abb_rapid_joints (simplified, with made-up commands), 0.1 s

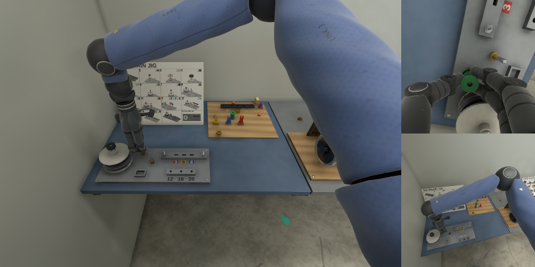R joints 111 1 -110 99 -69 19 3, 661 189 69, -2 -2 -100, -100 -7 2, 9, tips 0 -18 176, 15 13 178, -15 15 178. Torso joints 553. Base. Head -5 43. Camera 139 -9 595, 73 -7 -68, -9 -100 0
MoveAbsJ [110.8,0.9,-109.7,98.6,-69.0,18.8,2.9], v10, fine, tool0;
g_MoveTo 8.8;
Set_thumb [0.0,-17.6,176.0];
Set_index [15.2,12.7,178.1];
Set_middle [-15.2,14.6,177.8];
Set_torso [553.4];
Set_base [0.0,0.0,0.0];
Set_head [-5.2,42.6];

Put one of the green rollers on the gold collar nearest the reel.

MoveAbsJ [109.8,0.8,-110.1,98.5,-68.6,17.6,3.0], v100, fine, tool0;
g_MoveTo 0.0;
Set_thumb [0.0,-11.8,174.1];
Set_index [15.2,7.0,175.3];
Set_middle [-15.2,8.9,175.9];
Set_head [-5.1,42.7];
